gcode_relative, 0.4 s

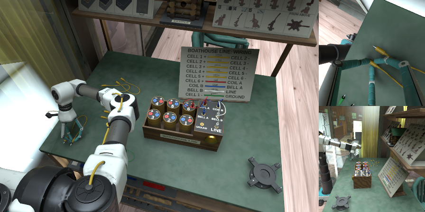R 387 196 15, -34 3 -94, 94 -9 -34, 13, tips 0 -12 198, 11 7 199, -11 7 199. Base. Camera -65 -389 992, 60 14 -78, 19 -98 -3

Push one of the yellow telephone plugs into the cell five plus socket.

G91 G1 X0.0 Y0.0 Z0.0 A0.0 B0.0 C0.0 S8.4
M100 (thumb) 0.0 -9.0 2.9
M100 (index) -1.1 -2.8 0.8
M100 (middle) 2.2 -1.8 -0.3
